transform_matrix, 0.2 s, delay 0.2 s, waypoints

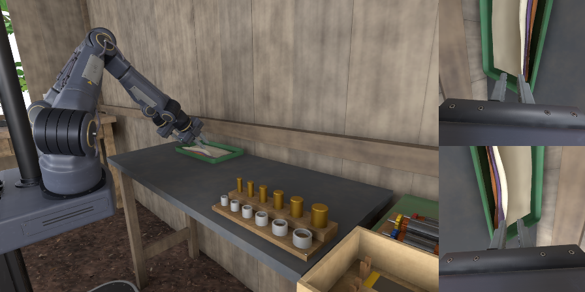R 590 -11 79, 67 3 -74, 74 3 67, 18. L 581 174 79, 67 2 -74, -74 -3 -67, 18. Base. Camera -17 -922 359, 58 77 -26, 79 -61 -6
right matrix: -0.042 0.741 0.670 0.590 0.999 0.031 0.029 -0.011 0.000 0.670 -0.742 0.079; gripper: 0.018
left matrix: 0.036 -0.740 0.672 0.581 -0.999 -0.028 0.023 0.174 0.002 -0.672 -0.740 0.079; gripper: 0.018
base: 0.000 0.000 0.000

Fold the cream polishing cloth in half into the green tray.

right matrix: -0.041 0.740 0.672 0.569 0.999 0.036 0.022 -0.012 -0.008 0.672 -0.740 0.110
left matrix: 0.037 -0.739 0.673 0.560 -0.999 -0.028 0.024 0.173 0.001 -0.673 -0.739 0.110
